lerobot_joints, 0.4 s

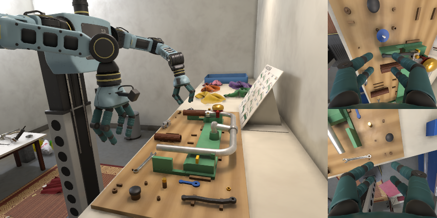R joints 84 85 -98 114 -96 78 -44, 394 -383 163, 0 0 -100, -28 -96 0, 36, tips 19 -26 131, 19 26 131, -19 26 131, -19 -26 131. L joints 73 61 -94 114 -113 64 53, 459 209 116, 22 -11 -97, 97 -8 23, 39, tips 19 28 131, 19 -28 131, -19 -28 131, -19 28 131. Torso joints 748. Base. Camera 679 -823 364, -30 92 -26, 95 30 -6
{"right_j1.pos": 84.2, "right_j2.pos": 84.9, "right_j3.pos": -97.7, "right_j4.pos": 114.2, "right_j5.pos": -95.9, "right_j6.pos": 77.9, "right_j7.pos": -43.9, "right_grip.pos": 32, "right_thumb_x.pos": 18.5, "right_thumb_y.pos": -25.8, "right_thumb_z.pos": 131.4, "right_index_x.pos": 18.6, "right_index_y.pos": 26.2, "right_index_z.pos": 131.0, "right_middle_x.pos": -18.6, "right_middle_y.pos": 25.8, "right_middle_z.pos": 131.0, "right_ring_x.pos": -18.6, "right_ring_y.pos": -26.2, "right_ring_z.pos": 130.9, "left_j1.pos": 72.6, "left_j2.pos": 60.6, "left_j3.pos": -93.9, "left_j4.pos": 114.0, "left_j5.pos": -113.3, "left_j6.pos": 64.0, "left_j7.pos": 52.6, "left_grip.pos": 35, "left_thumb_x.pos": 18.8, "left_thumb_y.pos": 27.6, "left_thumb_z.pos": 131.3, "left_index_x.pos": 18.6, "left_index_y.pos": -27.8, "left_index_z.pos": 131.1, "left_middle_x.pos": -18.6, "left_middle_y.pos": -27.9, "left_middle_z.pos": 130.9, "left_ring_x.pos": -18.6, "left_ring_y.pos": 28.0, "left_ring_z.pos": 131.2, "t1.pos": 748.3, "forward.pos": 0.0, "left.pos": 0.0, "turn_left.pos": 0.0}

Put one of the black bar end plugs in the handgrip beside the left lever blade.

{"right_j1.pos": 84.2, "right_j2.pos": 84.9, "right_j3.pos": -97.7, "right_j4.pos": 114.1, "right_j5.pos": -96.0, "right_j6.pos": 77.9, "right_j7.pos": -43.9, "right_grip.pos": 32, "right_thumb_x.pos": 18.5, "right_thumb_y.pos": -25.8, "right_thumb_z.pos": 131.4, "right_index_x.pos": 18.6, "right_index_y.pos": 26.3, "right_index_z.pos": 131.0, "right_middle_x.pos": -18.6, "right_middle_y.pos": 26.3, "right_middle_z.pos": 131.0, "right_ring_x.pos": -18.6, "right_ring_y.pos": -26.7, "right_ring_z.pos": 130.9, "left_j1.pos": 66.8, "left_j2.pos": 69.7, "left_j3.pos": -90.5, "left_j4.pos": 109.2, "left_j5.pos": -110.4, "left_j6.pos": 53.3, "left_j7.pos": 80.1, "left_grip.pos": 35, "left_thumb_x.pos": 18.8, "left_thumb_y.pos": 27.7, "left_thumb_z.pos": 131.2, "left_index_x.pos": 18.6, "left_index_y.pos": -27.9, "left_index_z.pos": 131.1, "left_middle_x.pos": -18.6, "left_middle_y.pos": -27.8, "left_middle_z.pos": 130.9, "left_ring_x.pos": -18.6, "left_ring_y.pos": 28.4, "left_ring_z.pos": 131.5, "t1.pos": 748.8, "forward.pos": 0.1, "left.pos": 0.1, "turn_left.pos": 0.0}
